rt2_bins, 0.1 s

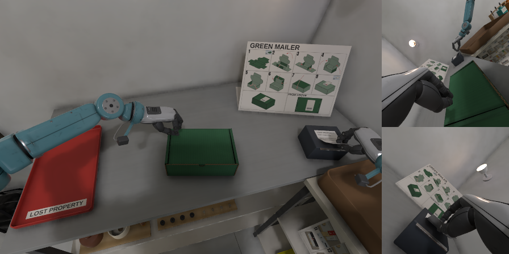R 494 -496 935, 56 -3 -83, 83 -5 56, 0, tips 15 39 125, 21 50 123, 2 49 121. L 525 52 952, 12 -36 -93, -28 88 -37, 0, tips 13 -39 123, 21 -48 125, 4 -49 124. Base. Head 0 48. Camera 130 0 1413, 67 0 -74, 0 -100 0

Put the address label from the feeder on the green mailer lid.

0 131 127 136 128 128 128 255 128 131 127 127 127 127 128 128 128 128 128 128 128 128 128 255 128 128 128 128 128 128 128 128 128 128 128 128 128 128
